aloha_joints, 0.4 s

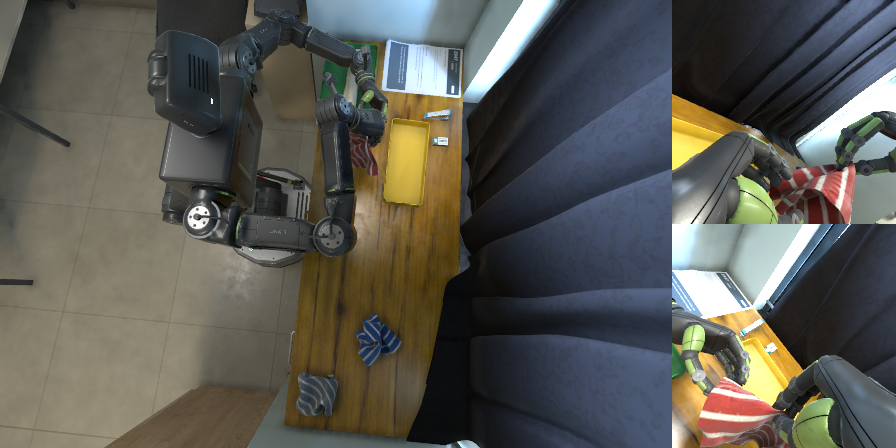R joints 98 7 -80 105 -115 90 -103, 418 101 1011, -1 0 -100, 94 35 -1, 0, tips 15 44 123, 21 55 126, 4 55 124, -13 50 122, -28 52 109. L joints 19 59 -32 96 156 -52 -8, 424 181 937, -34 -94 3, -94 34 -1, 32, tips 15 -23 124, 21 -71 125, 4 -71 125, -13 -71 122, -28 -73 109. Torso joints 356. Base. Camera 367 -360 1922, -2 20 -98, 100 8 0
[0.336, 1.029, -0.556, 1.675, 2.722, -0.907, -0.133, 0.34, 0.015, -0.023, 0.124, 0.021, -0.071, 0.125, 0.004, -0.071, 0.125, -0.013, -0.071, 0.122, -0.028, -0.073, 0.109, 1.717, 0.126, -1.401, 1.839, -2.006, 1.572, -1.802, 0.00, 0.015, 0.044, 0.123, 0.021, 0.055, 0.126, 0.004, 0.055, 0.124, -0.013, 0.050, 0.122, -0.028, 0.052, 0.109, 0.356, 0.000, 0.000, 0.000]

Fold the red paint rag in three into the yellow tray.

[0.292, 0.992, -0.504, 1.725, 2.648, -0.871, -0.082, 0.30, 0.015, -0.024, 0.124, 0.021, -0.069, 0.125, 0.004, -0.069, 0.125, -0.013, -0.070, 0.122, -0.028, -0.073, 0.109, 1.717, 0.126, -1.402, 1.838, -2.007, 1.572, -1.802, 0.00, 0.017, 0.060, 0.116, 0.020, 0.042, 0.121, 0.005, 0.051, 0.122, -0.013, 0.051, 0.122, -0.027, 0.052, 0.109, 0.356, 0.000, 0.000, 0.000]
